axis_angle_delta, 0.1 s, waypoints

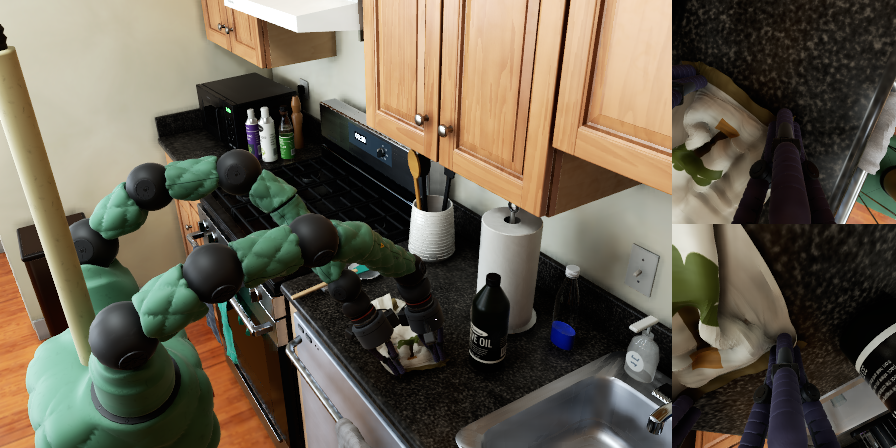R 706 -197 18, 19 -27 -95, 98 9 17, 3. L 595 -189 24, 32 -42 -85, -71 -70 8, 4. Camera -7 -1103 1027, 39 78 -49, 88 -48 -5

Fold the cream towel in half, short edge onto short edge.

right position: 0.0 0.1 1.9; rotation: -0.89 -0.46 -0.01 1.1; gripper: 0.0
left position: 0.1 0.0 1.7; rotation: -0.84 0.44 -0.31 0.2; gripper: 0.0
